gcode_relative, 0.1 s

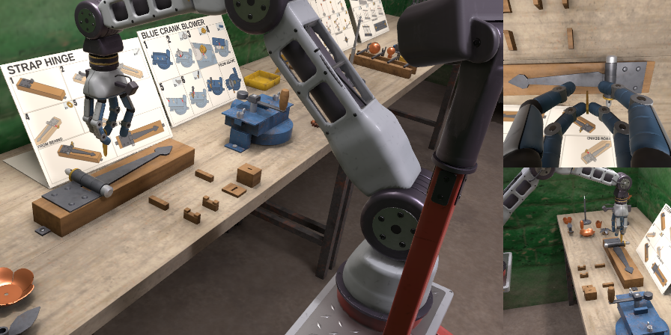R 957 41 168, -5 -1 -100, 0 100 -1, 32, tips 19 -24 146, 18 24 147, -18 8 147, -18 -8 147. Base. Camera 159 788 695, 43 -76 -48, -83 -54 11

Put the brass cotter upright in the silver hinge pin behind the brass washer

G91 G1 X10.5 Y14.0 Z-0.5 A0.0 B0.0 C0.0 S32.3
